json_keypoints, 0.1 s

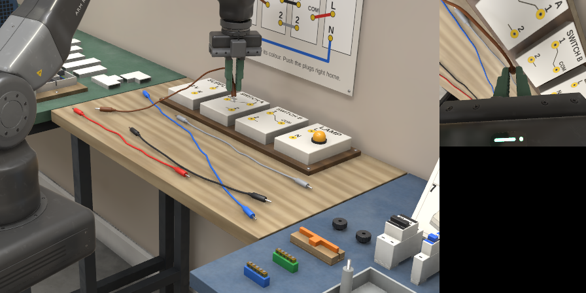R 702 2 923, -1 -1 -100, 76 -65 0, 10. Base. Camera -528 -939 1473, 71 57 -41, 63 -77 3
{"arm": {"points": [703.6, 3.4, 1043.4, 690.5, 11.5, 923.5, 713.4, -8.2, 923.4]}, "base": [0.0, 0.0, 0.000]}

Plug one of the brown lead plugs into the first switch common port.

{"arm": {"points": [705.5, 9.3, 1044.9, 714.2, 29.2, 926.5, 727.1, 13.9, 926.6]}, "base": [0.1, -0.1, 0.000]}
